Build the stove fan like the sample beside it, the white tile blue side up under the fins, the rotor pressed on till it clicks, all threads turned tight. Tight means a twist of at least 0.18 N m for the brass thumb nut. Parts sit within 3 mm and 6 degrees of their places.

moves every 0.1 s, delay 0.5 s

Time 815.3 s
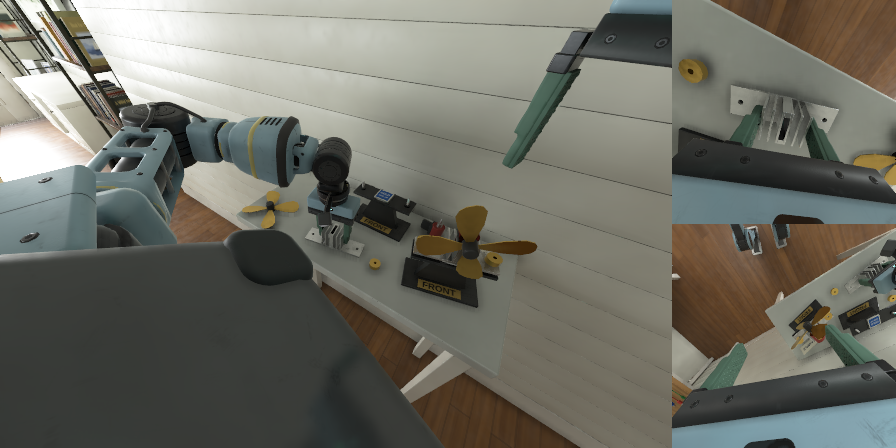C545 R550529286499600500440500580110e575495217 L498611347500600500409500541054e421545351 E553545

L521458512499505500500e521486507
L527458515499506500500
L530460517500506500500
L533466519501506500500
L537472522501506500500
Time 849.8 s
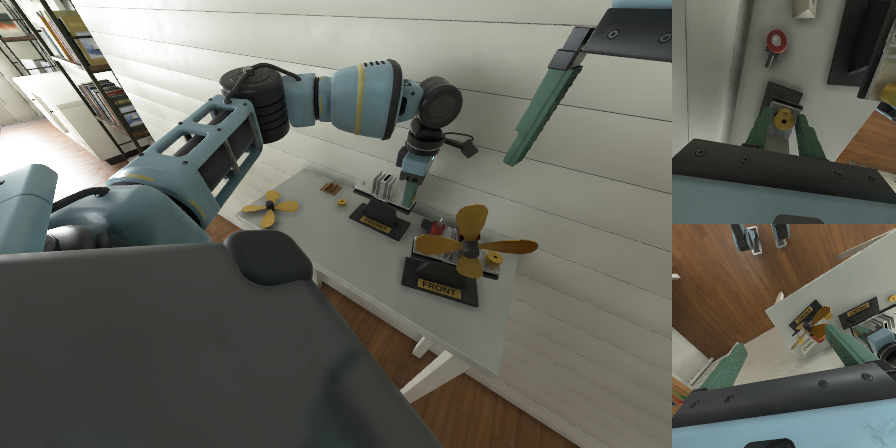C545 R550528286499600500440500580110e575495217 L544588357500600500451500413034e466532353 E553545

L500500500500558500500e500500501
L500500500501558500500
L500500500501559499500
L500500500500560499500e500501501
L500500500500561500500
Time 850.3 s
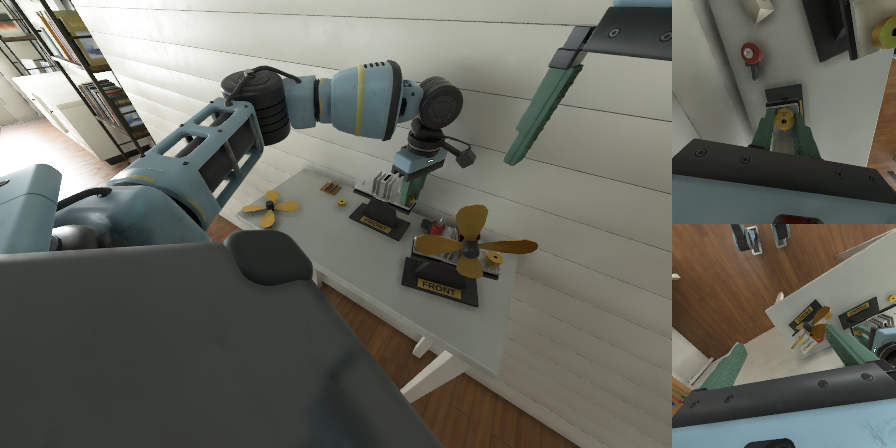C545 R550528286499600500440500580110e575495217 L544588357500600500415500447025e467533353 E553545

L500500500500561500500
L500500500500561500500e500501500
L500500500501560500500
L500500500501560499500
L500500500500561499500e499500501
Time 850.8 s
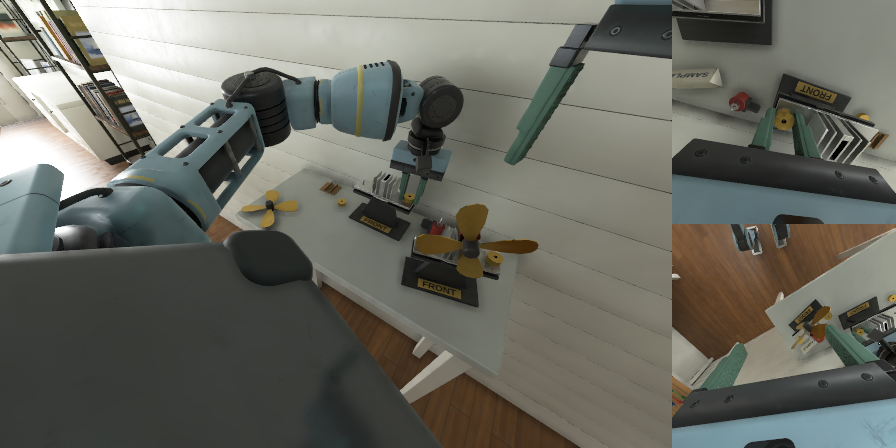C545 R549528286499600500440500580110e575495217 L544588357500600500420500560025e467534353 E553545

L500500500501561500500
L500500500501560500500
L500500500501560500500e499503500
L500500500501560499500
L500500501500558499500e499498500
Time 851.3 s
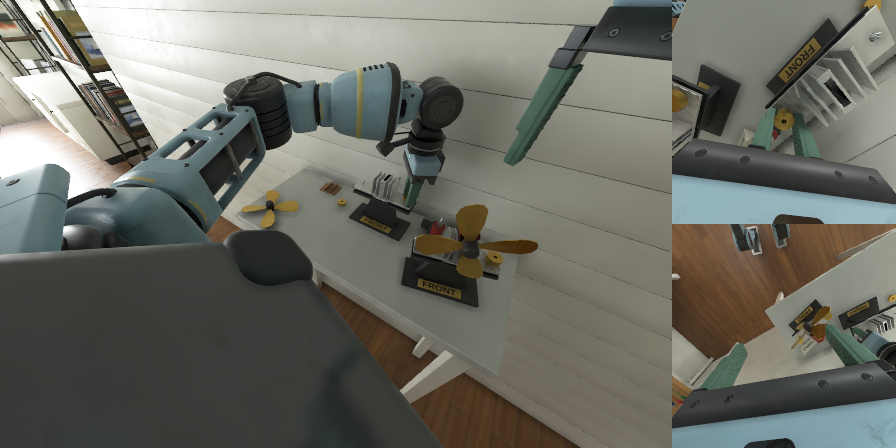C545 R550528286499600500440500580110e575495217 L544588357500600500519500598025e467535353 E553545

L500500501500541499500
L500500501500518499500
hold
hold
L500500500500491500510
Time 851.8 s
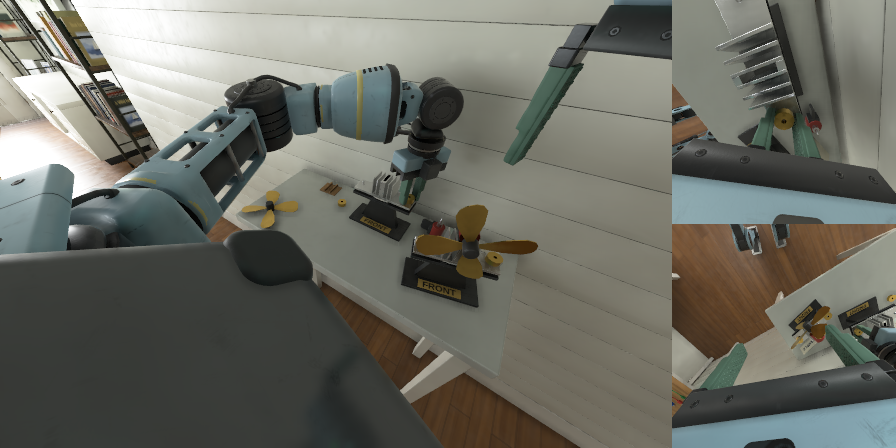C545 R550529286499600500440500580110e575495217 L544588357500600500596500527025e467537354 E553545

L500500500500479500509
L500500500500463499500
L500500500500450499500
L500500500500443500500e500497500
L500501500499441501500
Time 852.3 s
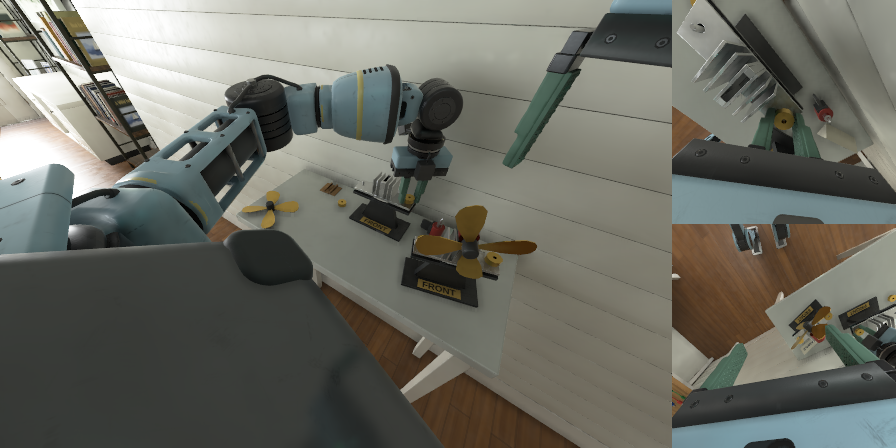C545 R550529286499600500440500580110e575495217 L544589358500600500600500502027e467536354 E553545

L501500500499440500500
L500499499499439500500e500498500
L499500500500439500500
L500500500500440500500e500497500
L500500500499440500500
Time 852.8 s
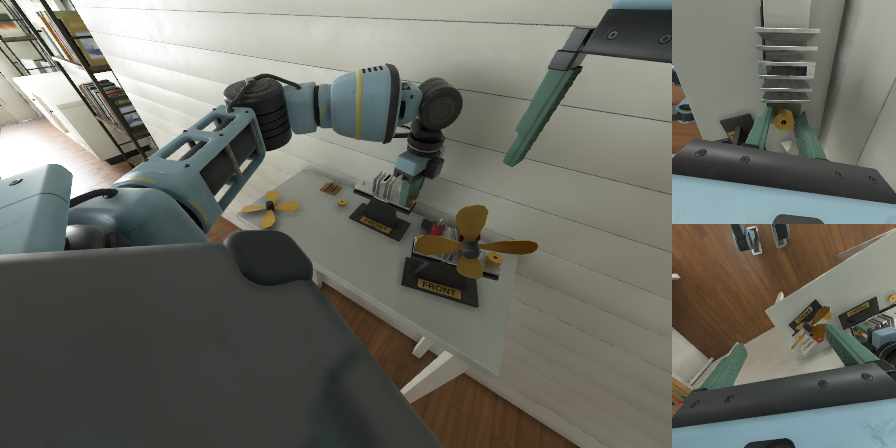C545 R550528286499600500440500580110e575495217 L544588357500600500567500575034e466536353 E553545

L500500500499440500500e501495500
L500500500499439500500
L501500500499439500500
L500501500499441500500
L500500500500442501500e500497500
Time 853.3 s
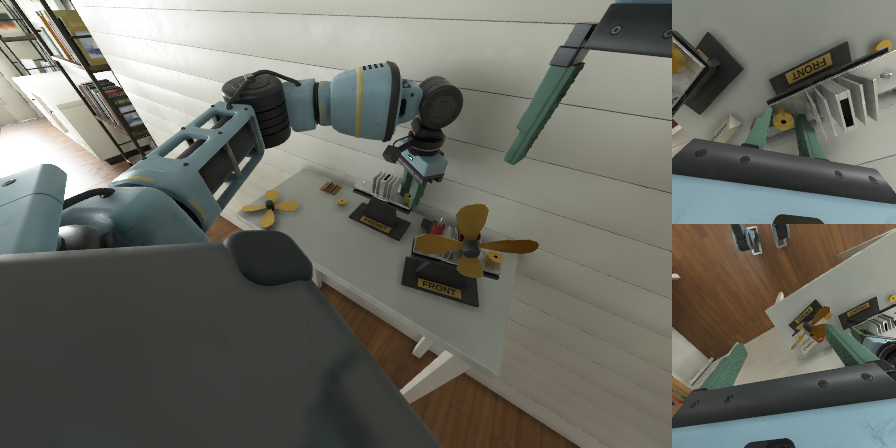C545 R549528286499600500440500580110e575495217 L544588357500600500462500593034e466535353 E553545

L500500500500442501500
L500499500500442500500
L500500500499443500500e499498501
L500500500499443500500
L500500500500457500500
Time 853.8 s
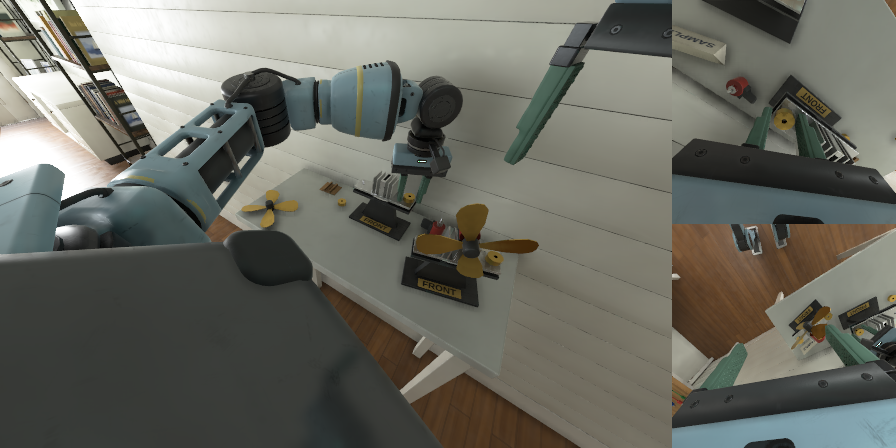C545 R549528286499600500440500580110e575495217 L544588357500600500400500508034e466534353 E553545

L500500499500480500500
hold
L500500500
L500500500500500500480
L500500500500507500500e500497500
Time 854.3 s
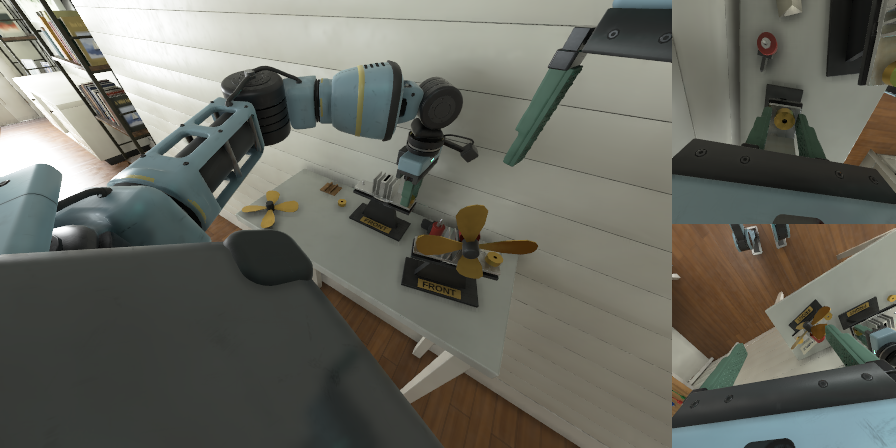C545 R550529286499600500440500580110e575495217 L544589357500600500443500418034e467533353 E553545

L500500500500518500500
L500500500501532500500
L500500500501546500500
L500500500500555500500e499501501
L500500501501558500500
L500500501501558499500
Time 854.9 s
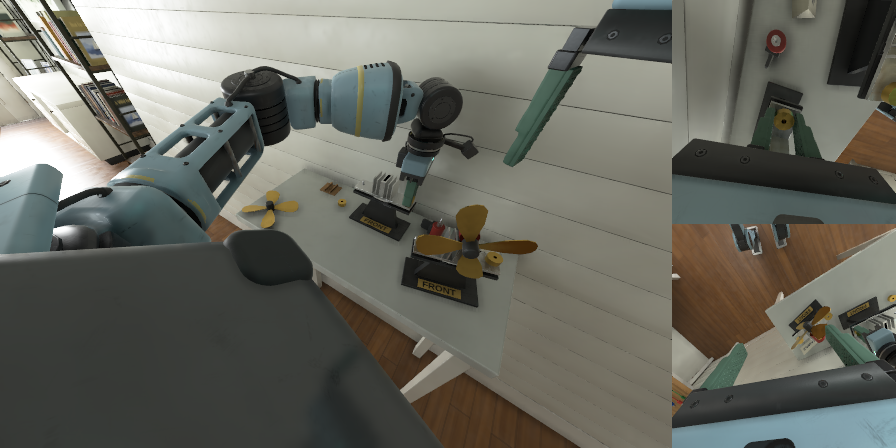C545 R550529286499600500440500580110e575495217 L544589357500600500448500415025e467533353 E553545

L500500501501559499500e499499501
L500500500501560499500
L500500500500561499500
L500500500500561499500e499501501
L500500501500560499500
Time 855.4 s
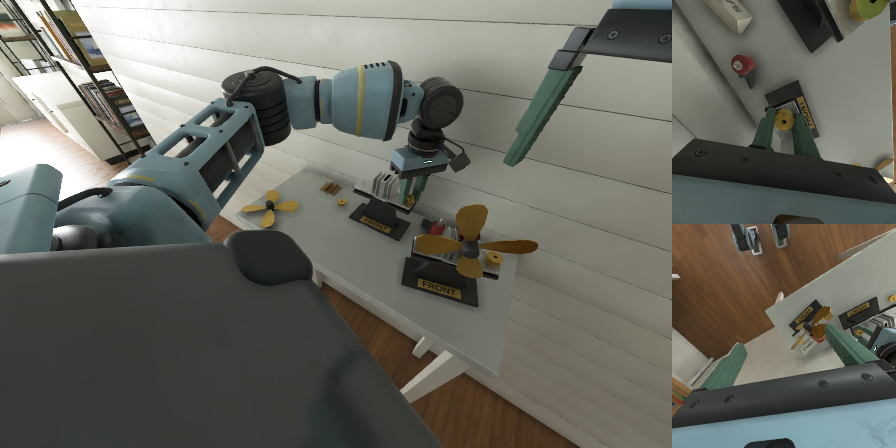C545 R550528286499600500440500580110e575495217 L544588357499600500402499482024e467534353 E553545

L500500500500560499500
L500500500500560499500e499501501
L500500500500561499500
L500500500500561499500
L500500500500561499500e499502500
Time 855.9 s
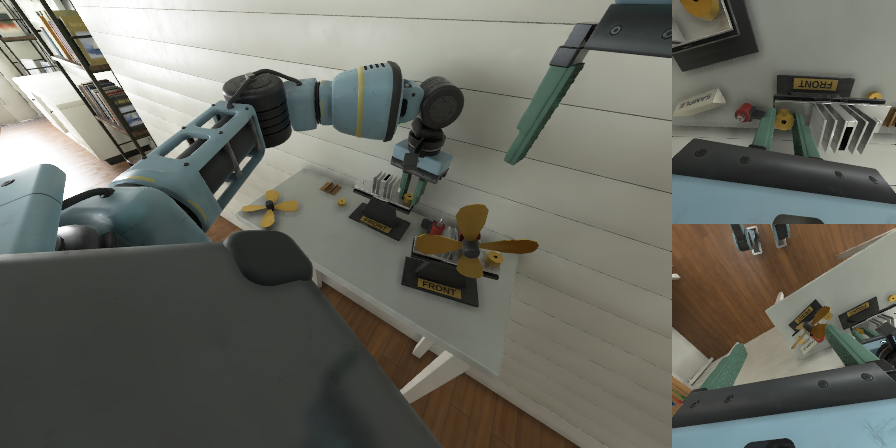C545 R549528286499600500440500580110e575495217 L544588357499600500440500580024e467534353 E553545

L500500500500560499500
L501500500500549499500
L500501500501526500500
hold
hold
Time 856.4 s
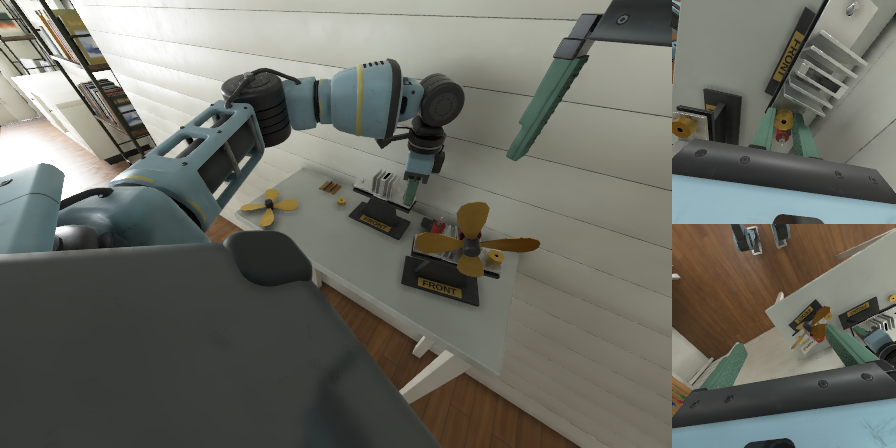C545 R549527286499600500440500580110e574494216 L544587357499600500545500589024e466534353 E553545

hold
L500504500500508500500
L500508500501516500500
L500509500501521500500
L500510500500523500500
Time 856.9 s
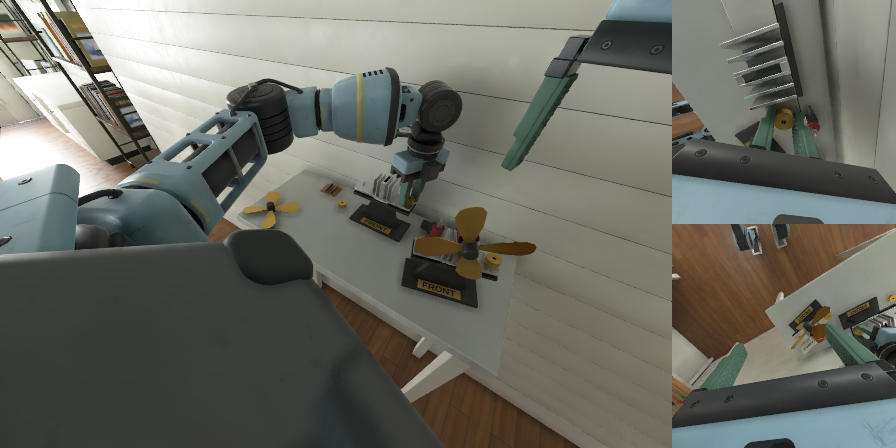C545 R550530286499600500440500580110e575495217 L544590358500600500591500541024e467538354 E553545

L500510500500518500500
L500510500500511500500
L500510500500506500500
hold
hold
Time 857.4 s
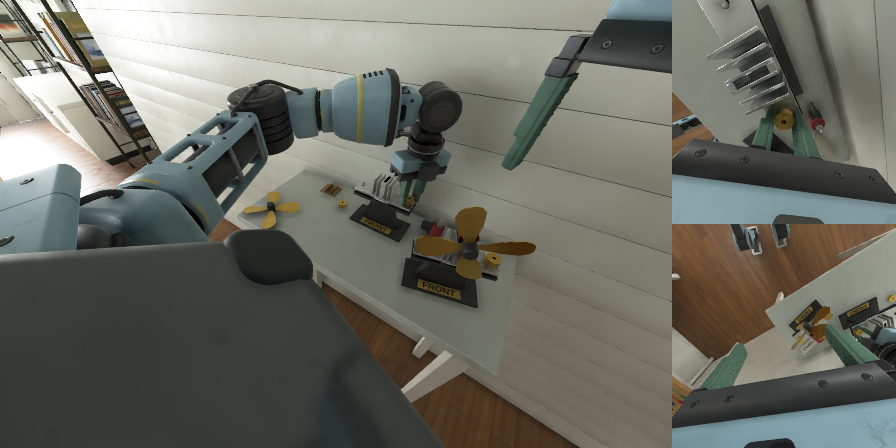C545 R550530286499600500440500580110e576495217 L544590358500600500597500523024e467538354 E553545

L500510500500517500500
L500510500500532500500e498500500
L500510500500528500500e498500500
L500510500500515500500
L500510500500506500500
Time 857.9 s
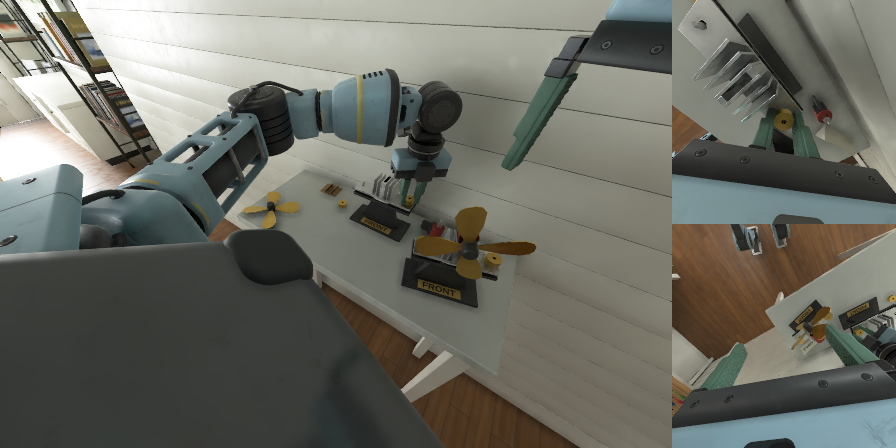C545 R550530286499600500440500580110e576495217 L545590358500600500600500504024e467539354 E553545

hold
hold
L500505500500500500510
L500501500500499500500
L501498500500492499500
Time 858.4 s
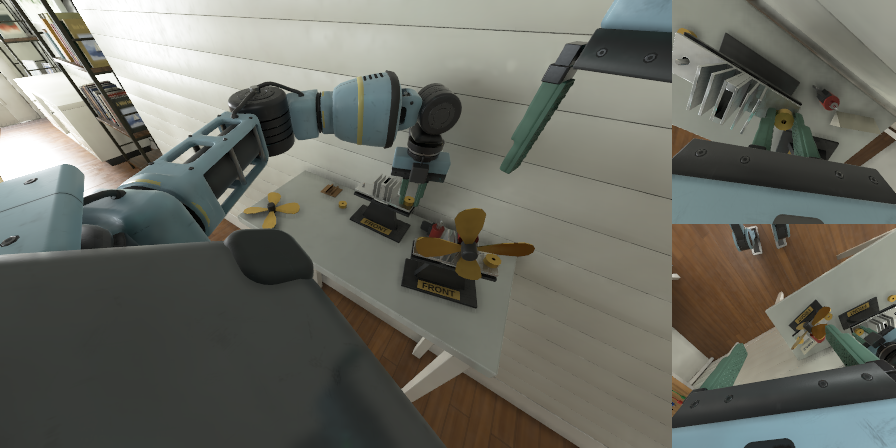C545 R550531286499600500440500580110e576496217 L545591358500600500595500470024e468539354 E553545

L500497500500482499500
L499499500500465500500
L500500500500450500500e500497500
L501500500500444500500
L500500500499444500500
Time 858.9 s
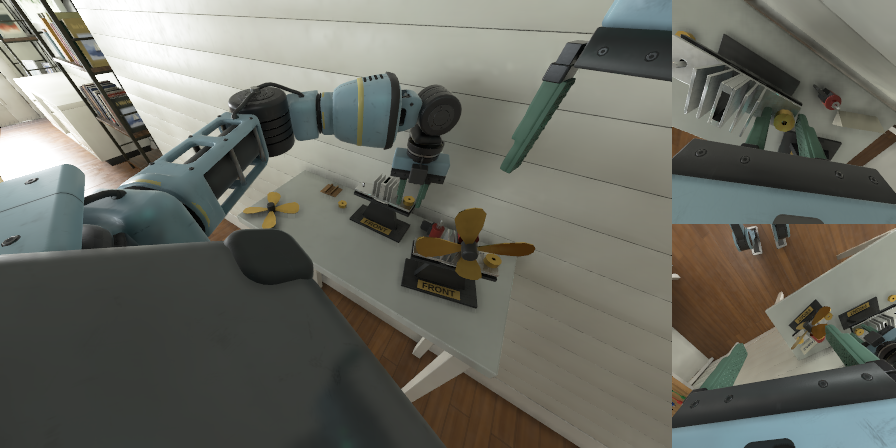C545 R550530286499600500440500580110e576496217 L544591358499600500595501469034e467539354 E553545

L500500500499462500500
L500500500500484500500
L500500500
hold
L500501500500500500480
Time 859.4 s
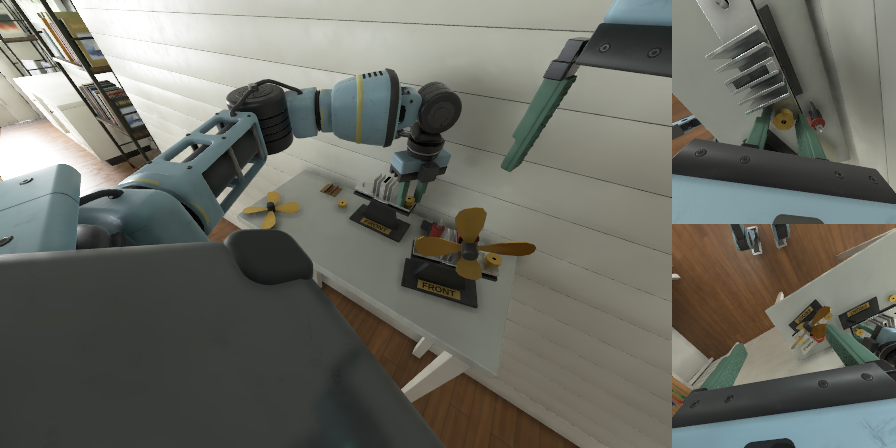C545 R550530286499600500440500580110e576496217 L544590358500600501596500527034e467538354 E553545

hold
L500500500
hold
hold
L500504500500505500500
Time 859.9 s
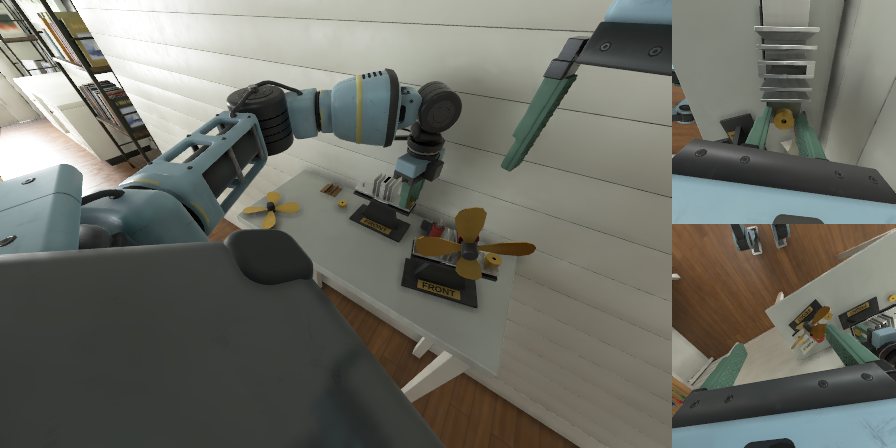C545 R550530286499600500440500580110e576495217 L544590358500600501575499566034e467539354 E553545

L500507500500510500500
L500509500500515500500
L500510500500517501500e500501500
L500510500500514501500
L500510500500510500500
L500509500500506500500
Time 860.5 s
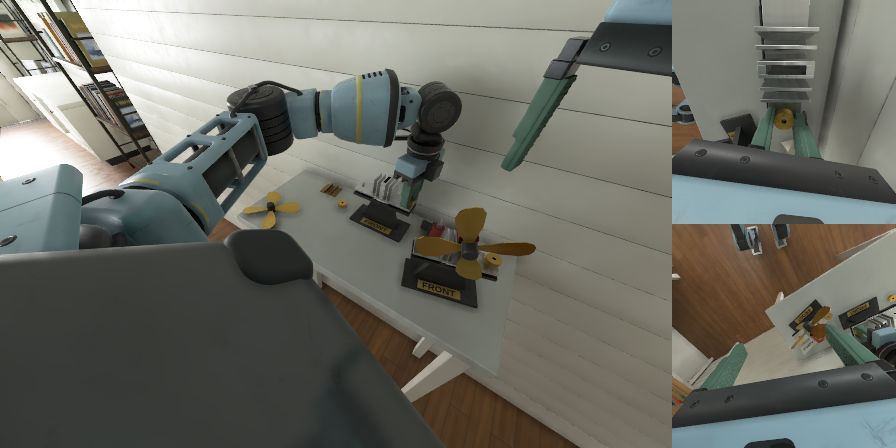C545 R550530286499600500440500580110e576495217 L544590358500600500575499566026e467539354 E553545

hold
hold
L500509501500519500500
L500509501500534500500
L500508501500529500500
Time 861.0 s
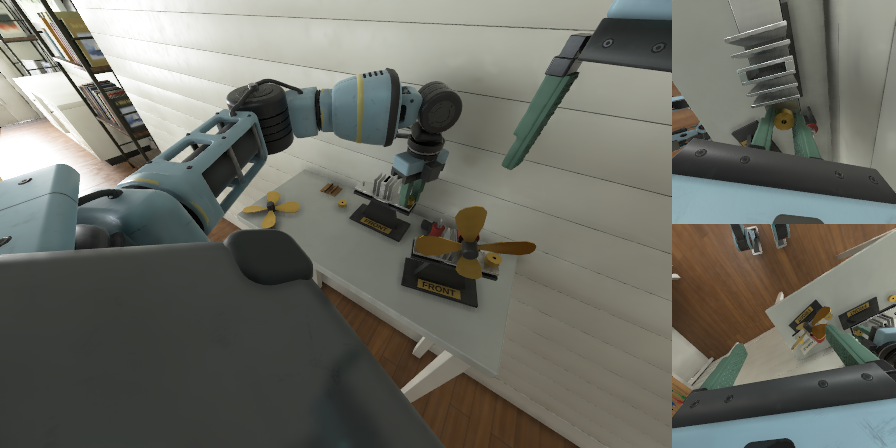C545 R550529286499600500440499580110e576495217 L545590358500600500589500545025e467538354 E553545

L500508501500516500500
hold
hold
L500503501500502501510
L500497501
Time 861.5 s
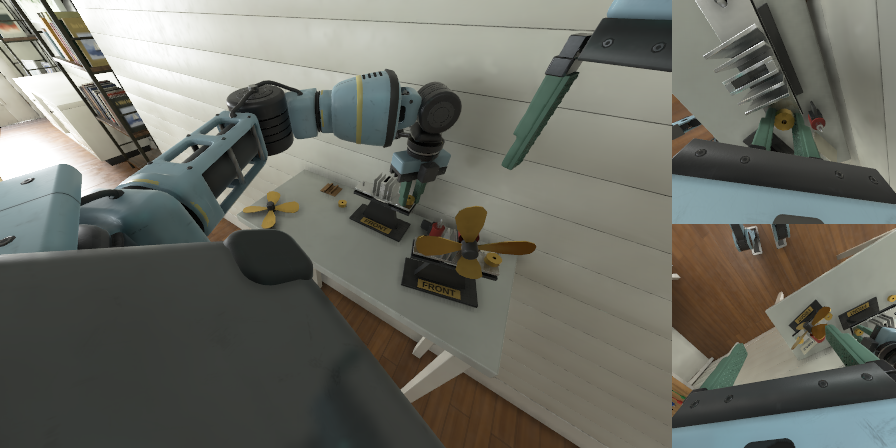C545 R550529286499600500440500580110e576495217 L545590358500600500598500520024e467539354 E553545

L500488500e500490499
L500477499
L500466499
L500460500
L500458501
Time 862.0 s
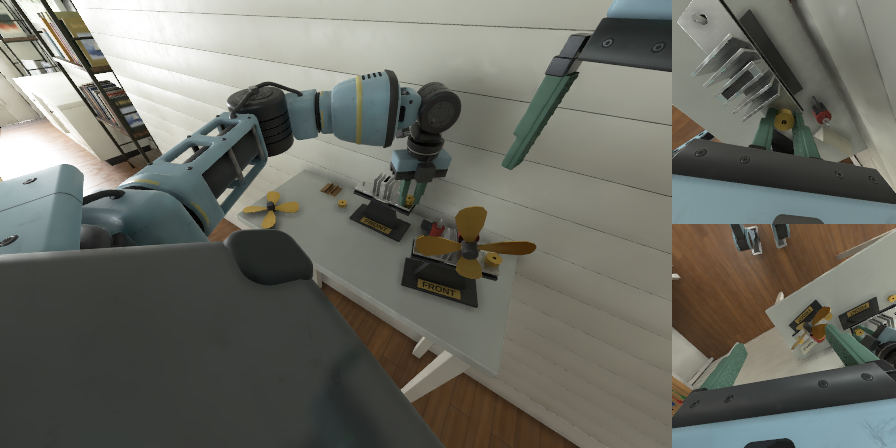C545 R550529286499600500440500580110e576495217 L544590358500600500600500507025e467539354 E553545

L500462500
L500469499
L500477500
L500489500
hold
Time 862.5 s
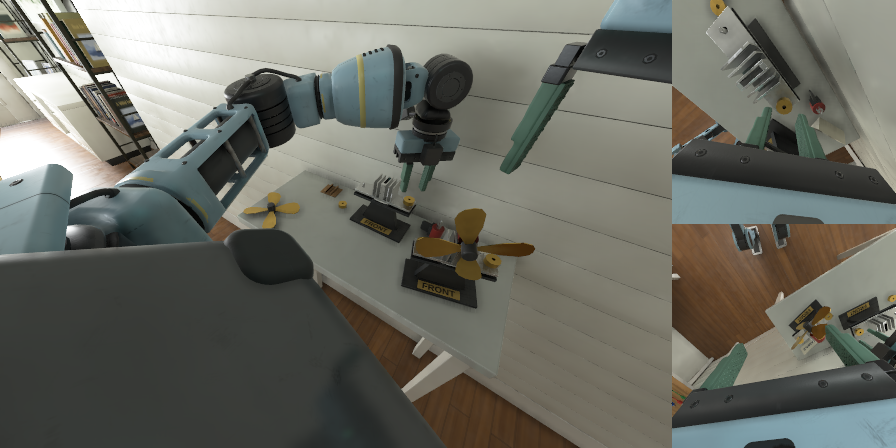C545 R550531286499600500440500580110e576496217 L545580358500600500600500506034e468534353 E553545

hold
B500500501
L500500500 B501502508
B501505520
B502509535
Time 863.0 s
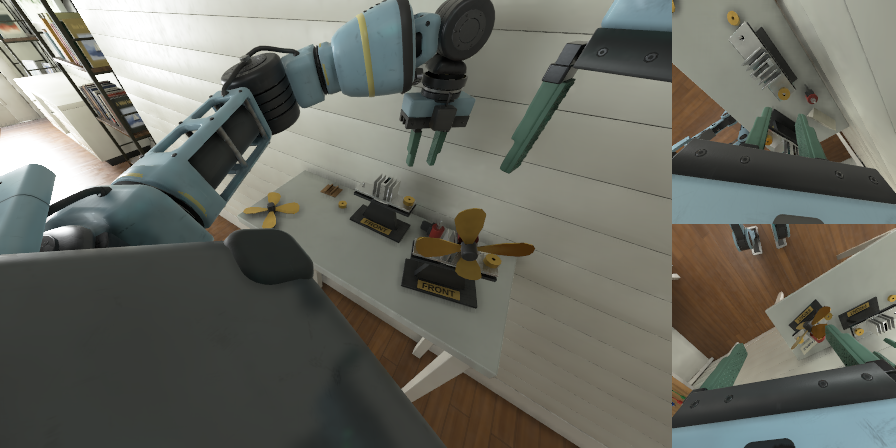C545 R550531286499600500440500580110e576496217 L545563358500600500600500506034e470528352 E553545

B503512548
B503515559
B504517567
B504518572
B504518574
B503517572
